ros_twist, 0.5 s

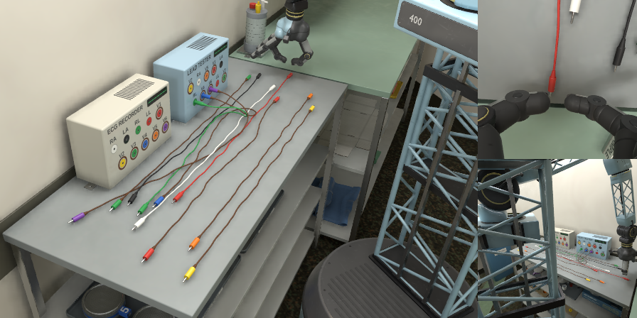R 64 -662 62, -6 -11 -99, 63 -78 5, 16, tips 0 -21 157, 30 125 157, 0 19 160, -30 125 157. Base. Camera 1052 678 790, -42 -70 -57, -87 49 4

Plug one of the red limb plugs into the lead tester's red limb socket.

twist: {linear: {x: -0.002, y: 0.001, z: -0.039}, angular: {x: 0.00, y: 0.00, z: 0.00}}
gripper: {position: 0.016}
thumb: {thumb_x: 0.000, thumb_y: 0.000, thumb_z: 0.000}
index: {index_x: 0.000, index_y: 0.000, index_z: 0.000}
middle: {middle_x: 0.000, middle_y: 0.000, middle_z: 0.000}
ring: {ring_x: 0.000, ring_y: 0.000, ring_z: 0.000}
cmd_vel: {linear: {x: 0.000, y: 0.000}, angular: {z: 0.000}}
